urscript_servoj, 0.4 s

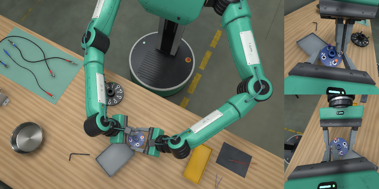R joints 78 -5 -55 36 -90 91 -75, 733 106 930, -23 56 -80, 93 38 0, 7. L joints 80 37 -86 70 -50 53 -66, 752 125 902, 15 -79 -59, -98 -18 -1, 74. Torso joints 559. Camera 817 180 1780, -28 -13 -95, -41 91 0
servoj([1.3650, -0.0825, -0.9637, 0.6269, -1.5733, 1.5885, -1.3093]) # right
rq_move(240) # right
servoj([1.3990, 0.6433, -1.5089, 1.2234, -0.8659, 0.9163, -1.1443]) # left
rq_move(82) # left
set_torso([0.559])

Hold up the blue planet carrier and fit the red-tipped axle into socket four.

servoj([1.3593, -0.0827, -0.9671, 0.6246, -1.5765, 1.5824, -1.3153]) # right
rq_move(254) # right
servoj([1.3989, 0.6446, -1.5062, 1.2234, -0.8619, 0.9195, -1.1453]) # left
rq_move(106) # left
